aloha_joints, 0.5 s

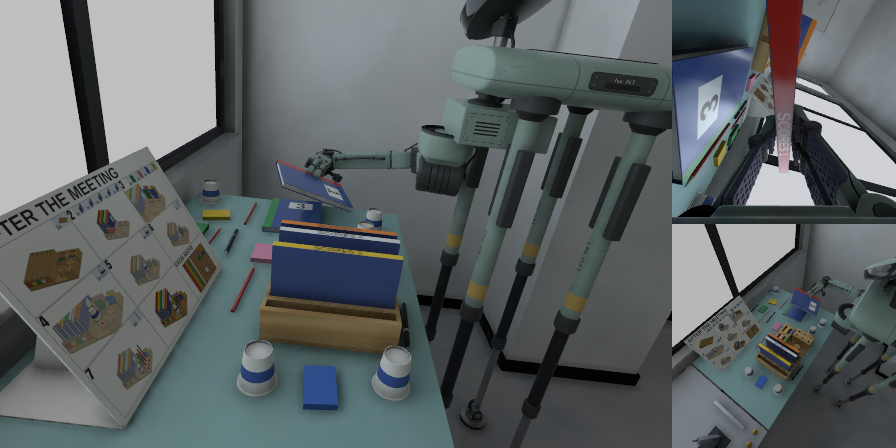R joints 100 82 -100 90 -6 93 149, 569 -199 888, 10 99 5, -37 -1 93, 16. Torso joints 585. Base. Camera 460 983 1269, 1 -91 -41, -99 -6 10
[1.741, 1.424, -1.751, 1.566, -0.107, 1.626, 2.592, 0.13, 0.585, 0.000, 0.000, 0.000]

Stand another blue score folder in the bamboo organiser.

[1.515, 1.439, -1.567, 1.710, -0.170, 1.689, 2.387, 0.06, 0.585, 0.000, 0.000, 0.000]
